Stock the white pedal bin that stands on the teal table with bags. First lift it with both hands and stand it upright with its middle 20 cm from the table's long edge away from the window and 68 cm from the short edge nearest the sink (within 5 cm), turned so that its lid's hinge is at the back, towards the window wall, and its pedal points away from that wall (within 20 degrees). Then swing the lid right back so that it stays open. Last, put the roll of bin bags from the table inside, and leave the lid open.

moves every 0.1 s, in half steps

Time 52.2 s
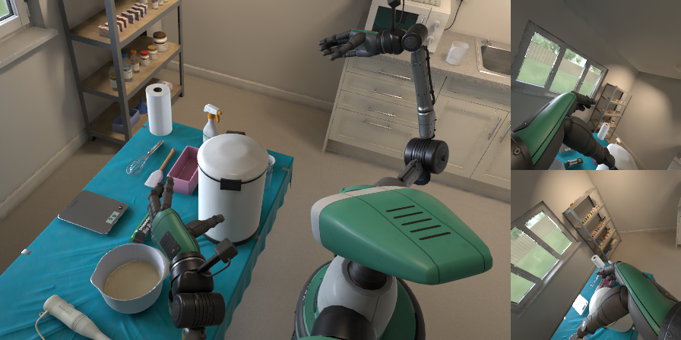C542 R562630517410541484492520598096t515488623i521606624m504606625r487607622l472604602e637682475 L484647386527528592586536464096t515512623i521394624m504394625r487393622l472396602e488716288

hold
Lt500501499i500498499
Lt500508497i500491496m500495498r500498499
Lt499515492i500484491m500490494r500492495l499495497
Lt501520487i500479485m500482487r500485490l499489492
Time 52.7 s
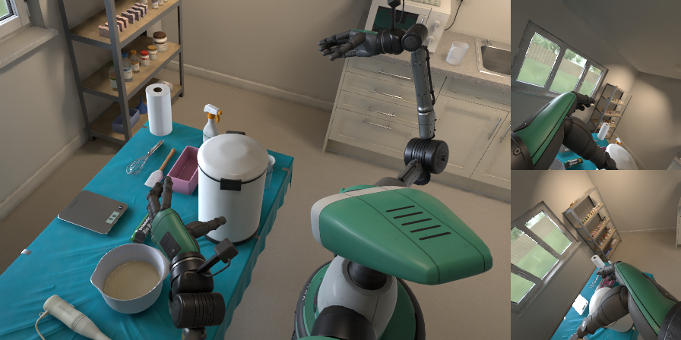C542 R562630517410541484492520598096t515488623i521606624m504606625r487607622l472604602e637682475 L484647386527528592586536464096t515520620i521388622m504389623r487390620l472394601e488716288

Lt501516487i500484488m500482486r500483488l498483485
Lt499509491i500490490l499487488
Lt499505495m500494495r500492494
Lt500501498r500495495l499496495
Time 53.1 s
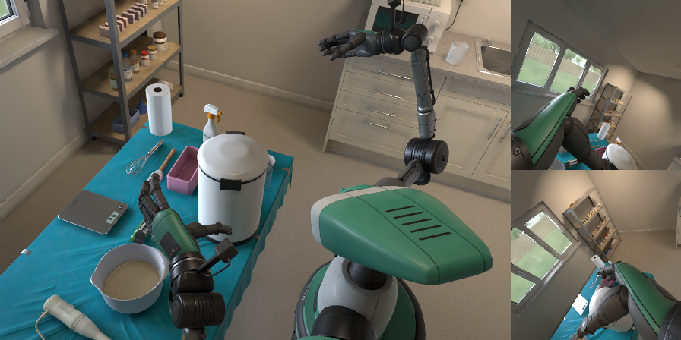C542 R562630517410541484492520598096t515488623i521606624m504606625r487607622l472604602e637682475 L484647386527528592586536464096t515536607i521371609m504371609r487374608l470378588e488716288

Ll499497496
Rt500499499i500502499
Rt500492497i500509496m500505498r500503499
Rt498485492i500517490m500513492r500510495l499505497
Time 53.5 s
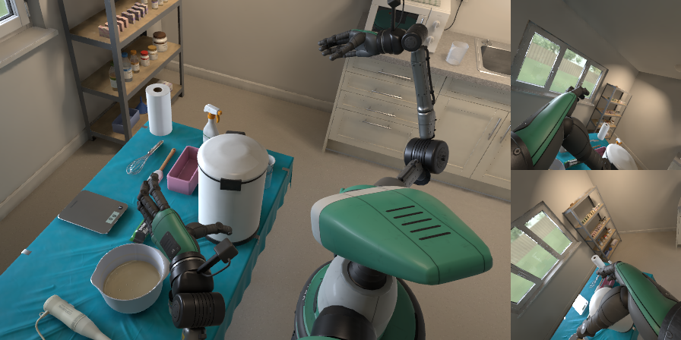C542 R562630517410541484492520598096t515486622i521607624m504608625r487607621l472604602e637682475 L484647386527528592586536464096t515536606i521370607m504370608r487370604l470376585e488716288

Rt499481487i500521485m500518487r500513492l499511492
Rt499484488i500514489m500517487r500519485l498517485
Rt501490491i500509490m500512491l499513488
Rm500506495r500509492
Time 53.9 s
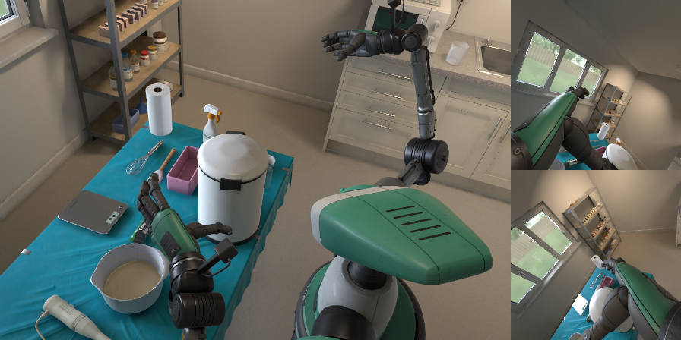C542 R562630517410541484492520598096t514465609i521627610m504628610r487627607l470621589e637682475 L484647386527528592586536464096t515536606i521370607m504370608r487370604l470376585e488716288

Rl499505494
hold
R497510509503498500500 L490498519496504496500
R496526521507496498500 L478496548490508487500
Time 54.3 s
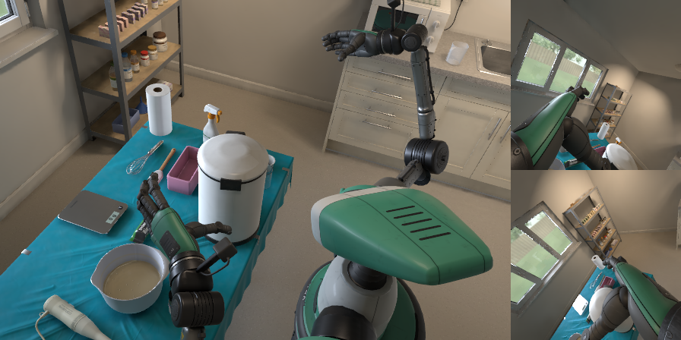C542 R562631518410541484491519598096t515463607i521630607m504631608r487630605l469625583e637683475 L483647388528529592586535463096t515536606i521370607m504370608r487370604l470376585e487715289

R493538535507494498500 L470500577486512480500
R491546547506494497500 L469506595483516478500
R489550551506492497500 L472512604481518476500
R488548550504490496500 L477514606483518475500
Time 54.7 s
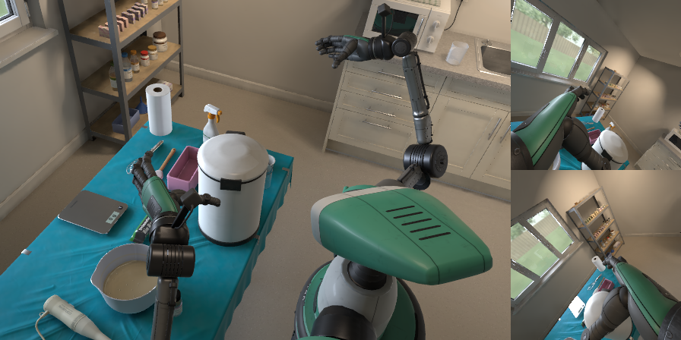C542 R560640527412544482487514598096t515463607i521630607m504631608r487630605l469625583e638687475 L478648406543534584585516450096t515536606i521370607m504370608r487370604l470376585e480707305

R489544548501490496500 L482518605484518476500
R488542550499490496500 L483522603486520478500
R485540550497490497500 L486524598487520476500
R485538547496490499500 L487524594488518478500
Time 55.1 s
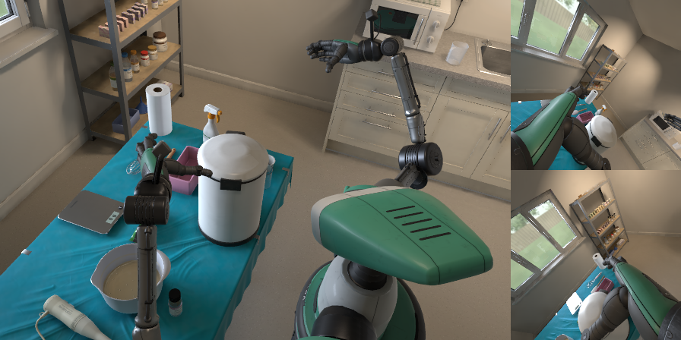C542 R558648536415546475480515597096t515463607i521630607m504631608r487630605l469625583e635688478 L475652425559534573578498438096t515536606i521370607m504370608r487370604l470376585e478702324

R488532541496492499500 L490522582490514482500e505474566
R489524534497492497500 L494518567491512486500e505470547
R492516520497494497500 L496510541494508492500e503474525
R497506506 L497504514499502496500
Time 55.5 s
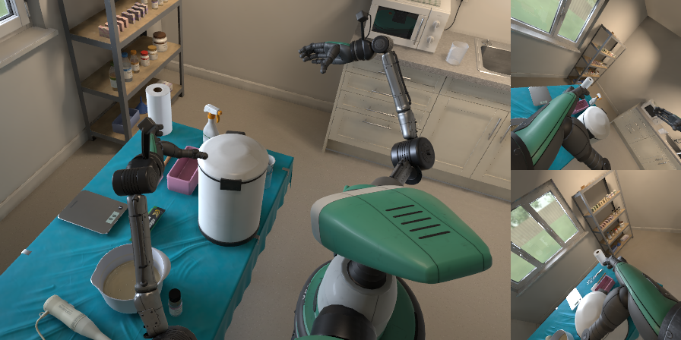C542 R555655544417547468473518595096t515463607i521630607m504631608r487630605l469625583e631688481 L474656441571531563569483430096t515536606i521370607m504370608r487370604l470376585e479696335

L499500499
hold
hold
hold
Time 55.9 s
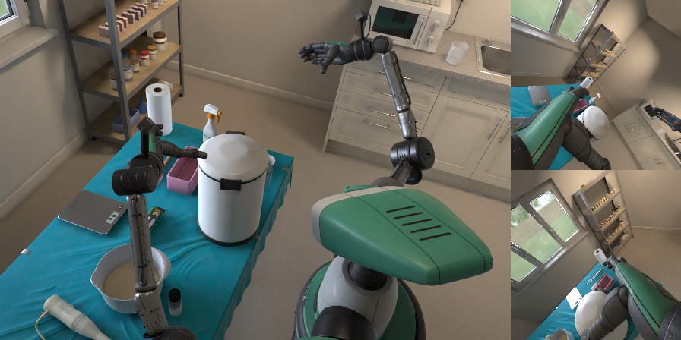C542 R555655544418547468473518595096t515463607i521630607m504631608r487630605l469625583e631688481 L474656442572530563569483430096t515536606i521370607m504370608r487370604l470376585e479696335

L500500503
R500500503
hold
hold
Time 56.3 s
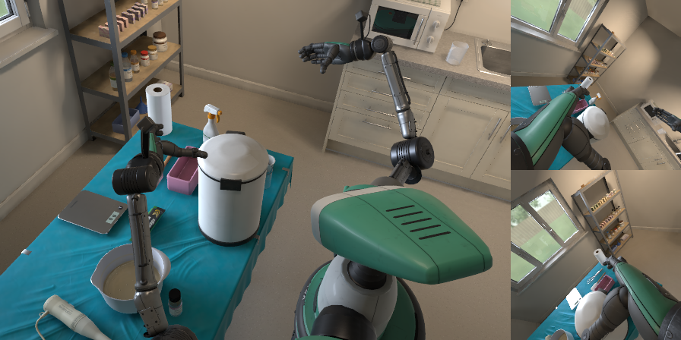C542 R555655545418547468473518595096t515463607i521630607m504631608r487630605l469625583e630688481 L474656442572530563569483430096t515536606i521370607m504370608r487370604l470376585e479696335

hold
R501500499 L499502499
R500506500e501506499 L500508500e500510503
R500514500e501514499 L500514500e500520506
R500524500e501522499 L500522500e500530508
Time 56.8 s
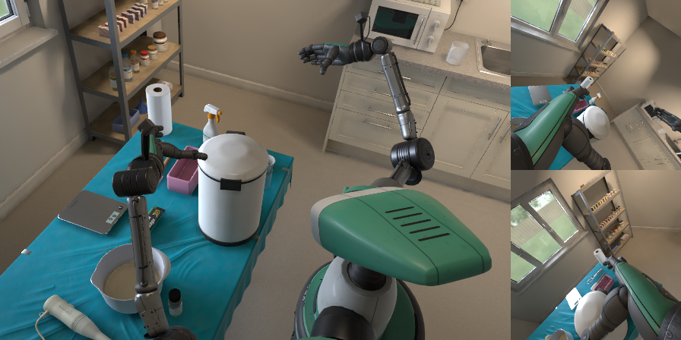C542 R555657545418547468473518595096t515463607i521630607m504631608r487630605l469625583e631689481 L474658442571530563569483430096t515536606i521370607m504370608r487370604l470376585e479698336

R500528500e500528497 L500528500e499536510
R497534500e499534499 L500534500e497542509
R497540500e500540497 L499542501499500499500e496548507
R500546500e501542496 L500546500e496552507
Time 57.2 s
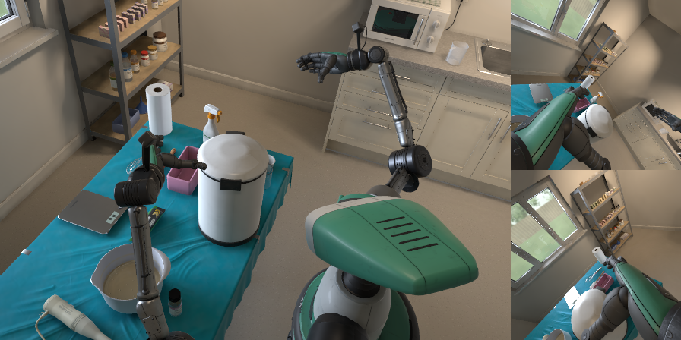C542 R554665545418547468473518595096t515463607i521630607m504631608r487630605l469625583e631696481 L474666442572530563569482430096t515536606i521370607m504370608r487370604l470376585e478708337

R500552500e503546494 L499552499e496560504
R500548500e500546497 L499548499e496556504
R500542500e499540499 L500542500e494550506
R500538500e496538499 L500538500e494546506
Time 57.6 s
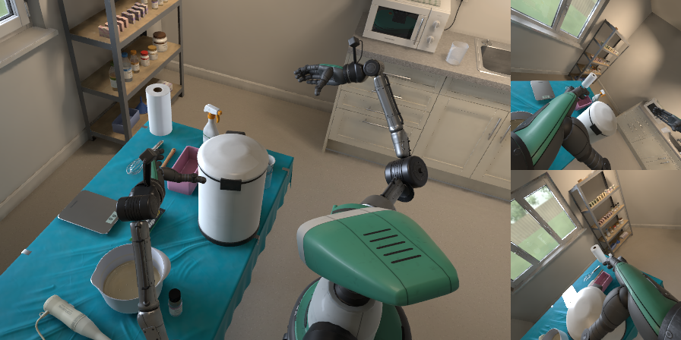C542 R554676545418547468473518595096t515463607i521630607m504631608r487630605l469625583e631705480 L473677442572530563569482430096t515536606i521370607m504370608r487370604l470376585e477720338

R500540500e496540499 L500540500e493546504
R499540499e496540499 L500540500e493546504
R499540499e496540499 L500540500e493546504
R499538499e494538500 L499538499e492544506
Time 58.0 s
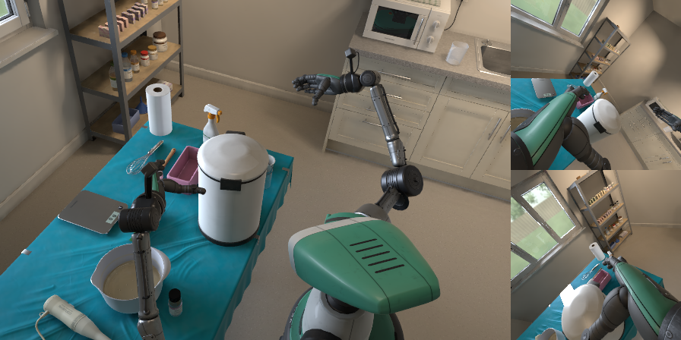C542 R554685545418547468473518595096t515463607i521630607m504631608r487630605l469625583e631714479 L473686442572530563569482430096t515536606i521370607m504370608r487370604l470376585e476730339

R500540500499500499500e496540499 L499540499e490546504
R500540500e494540500 L500542500e490548504
R500538500e494540500 L500540500e492546506
R500534500e496538499 L500534500e492542506
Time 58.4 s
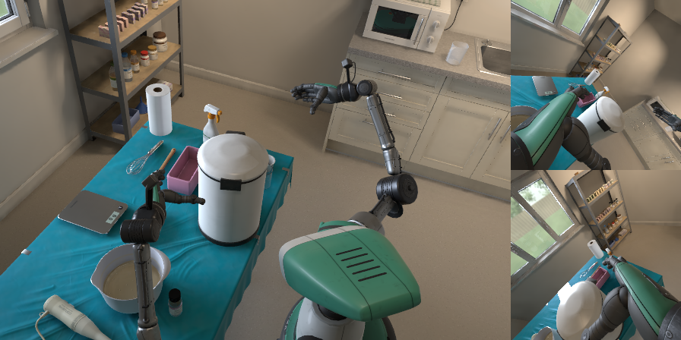C542 R554693545418547468474519595096t515463607i521630607m504631608r487630605l469625583e629723479 L473695442572530563569482430096t515536606i521370607m504370608r487370604l470376585e474740340

R500536500e496536499 L500534500e490542504
R500538500e494538497 L500538500e489546506
R497540500e493542499 L497540500e489548506
R497540500e492542500 L497540500e489548506
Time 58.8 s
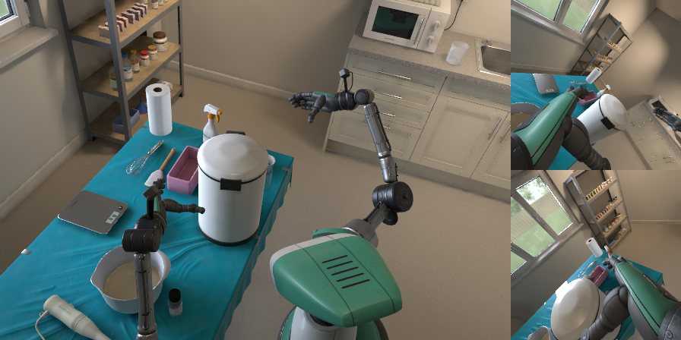C542 R554702545418547468474519595096t515463607i521630607m504631608r487630605l469625583e628731479 L473703442572530563569482430096t515536606i521370607m504370608r487370604l470376585e471750341

R500538500e493542499 L500538500e487546504
R501538499e492542500 L500540500500500497500e486548506
R500542500e492544500 L500542500e486550506
R500542500e490544499 L500542500e487550507
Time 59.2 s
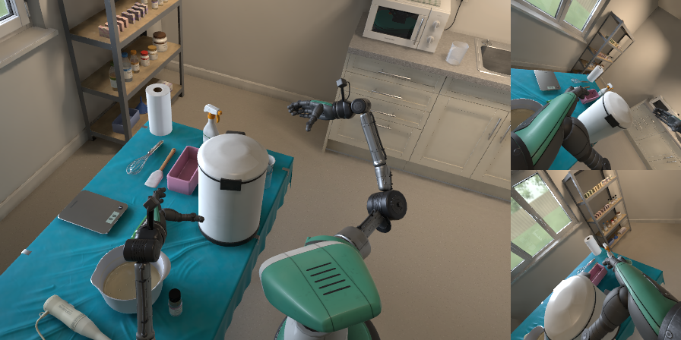C542 R554710545418547468474519595096t515463607i521630607m504631608r487630605l469625583e627740479 L473712442572530563569481430096t515536606i521370607m504370608r487370604l470376585e469760342

R500540500e490542499 L500540500e486548509
R500540500e489544500 L500542500e485550507
R500542500e489548500 L501542499e485552507
R500542500e489548500 L499542499e486550509
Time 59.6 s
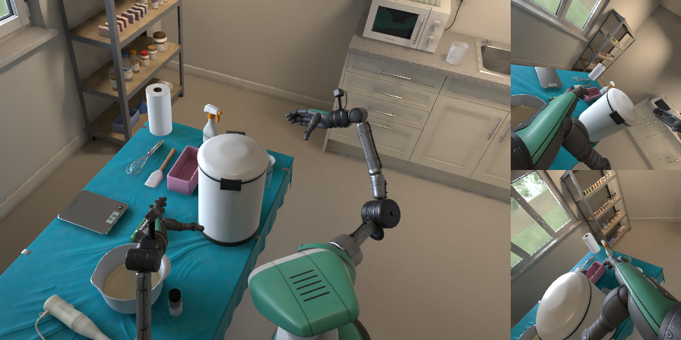C542 R554719545418547468474519595096t515463607i521630607m504631608r487630605l469625583e624750479 L473721442572530563569481430096t515536606i521370607m504370608r487370604l470376585e465771344

R500538500e489542500 L500538500e485546510
R501540499e489544500 L500540500e483548509
R500540497e486546500 L501540499e482550510
R499542499e484550502 L501542499e482552513
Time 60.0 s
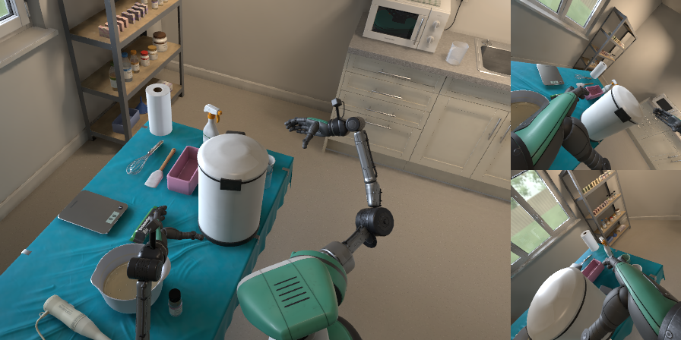C542 R554727545418547468474519595096t515463607i521630607m504631608r487630605l469625583e622760478 L472729442572530563569481430096t515536606i521370607m504370608r487370604l470376585e462781346

R500544500e483552503 L500544500e482554513
R503542500e483552503 L501542499e482552513
R503540500e483550503 L503540500e482550513
R501538499e483550503 L503536500e482546513
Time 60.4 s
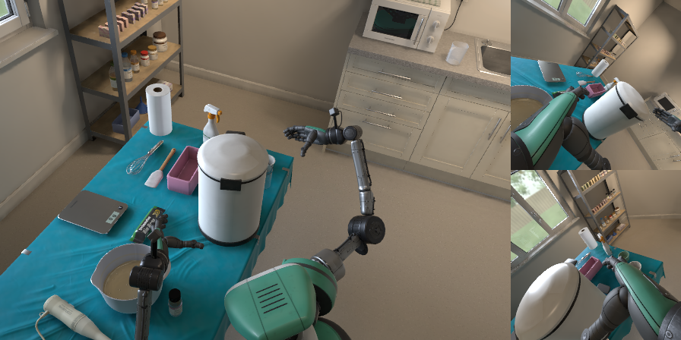C542 R554737545418547468474519595096t515463607i521630607m504631608r487630605l469625583e618771479 L473739442572530563569481430096t515536606i521370607m504370608r487370604l470376585e458793348

R501536499e482548504 L503532497501502501500e480544514
R504528499e479544507 L503528497e480540517
R504520499501500501500e480536506 L504522499e485530516
R501514499e487526504 L504512499e489518511
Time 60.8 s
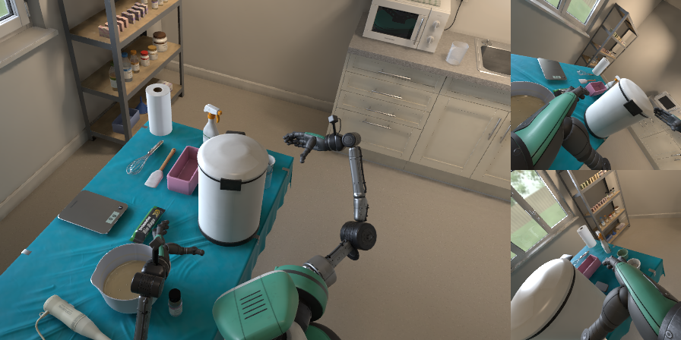C542 R554744545418547468474519595096t515463607i521630607m504631608r487630605l469625583e614780480 L473745442572530563569482430096t515536606i521370607m504370608r487370604l470376585e454801352

R504506499e493516504 L506504497500500503500e496508507
R504502499 L504500499
hold
hold
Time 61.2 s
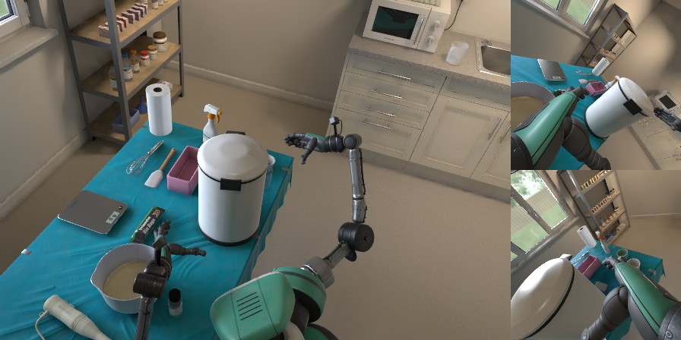C542 R555744545417547468474518595096t515463607i521630607m504631608r487630605l469625583e613782481 L474745442571531563569483430096t515536606i521370607m504370608r487370604l470376585e454801353

R497502500
hold
R496512501501498504500 L502508510499498499500e497498494
R492538506504492510500 L506518534496494496500e494486486
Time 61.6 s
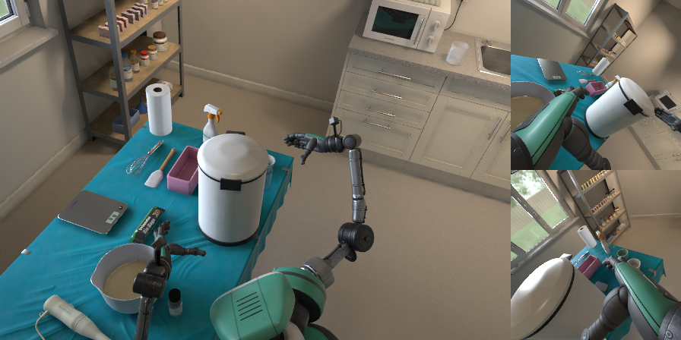C542 R555745545417546468473517595096t515463607i521630607m504631608r487630605l469625583e613783481 L474746443571531563569482430096t515536606i521370607m504370608r487370604l470376585e453801352

R485562513507486515500 L511530558493488493500e491474483
R480578517509482517500 L514538572494486492500e493464485
R473584519510478518500 L515544579496484493500e494460489
R465582519512476517500 L518544582498484493500e499454499
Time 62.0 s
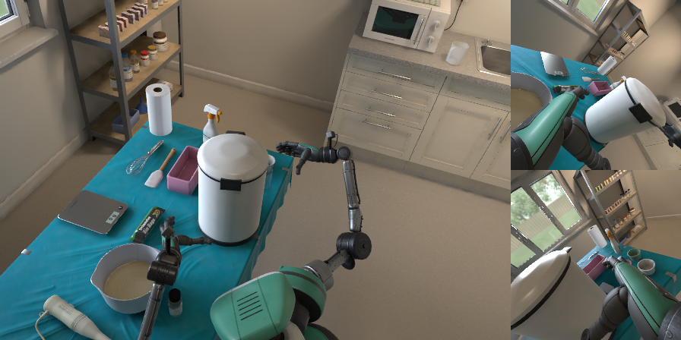C542 R551758547416539461462509592096t515463607i521630607m504631608r487630605l469625583e614796481 L476752455568530567574476437096t515536606i521370607m504370608r487370604l470376585e452794350

R458576520514474511500 L519548583500484492500e504472518
R451566522514472505500 L521548585503484491500e513494538
R445554522513472501500 L522548586506484494500
R441538521511470494500 L524544585507486496500e522504549
